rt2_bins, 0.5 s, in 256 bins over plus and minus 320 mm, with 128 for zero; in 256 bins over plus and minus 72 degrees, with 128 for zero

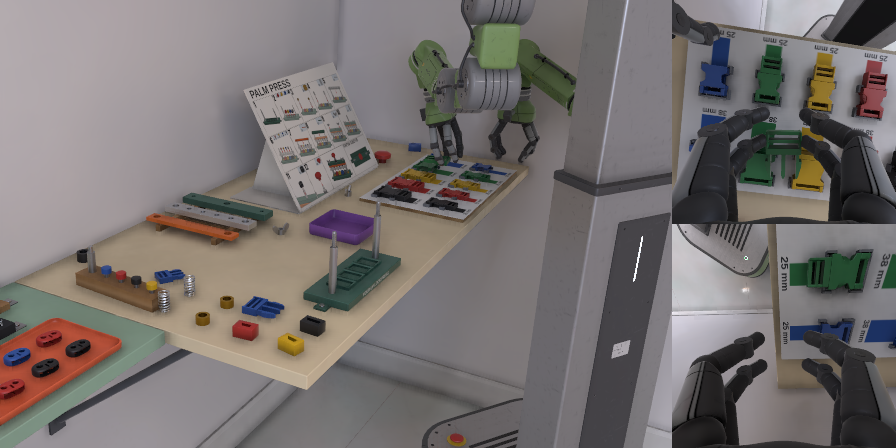R 420 -182 66, 3 -4 -100, 83 56 0, 42, tips 18 -29 146, 18 30 147, -18 29 146, -18 -29 146. L 463 -16 67, -25 -20 -95, -65 76 1, 32, tips 18 24 146, 18 -24 146, -18 -27 147, -18 28 147. Base. Camera -1137 1196 657, 81 -45 -37, -47 -88 4

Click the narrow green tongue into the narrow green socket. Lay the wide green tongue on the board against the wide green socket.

0 126 123 128 128 128 128 171 128 128 128 128 128 128 128 128 128 128 128 128 128 117 124 126 131 119 189 128 128 128 128 128 128 128 129 128 128 127 128 128 128 128
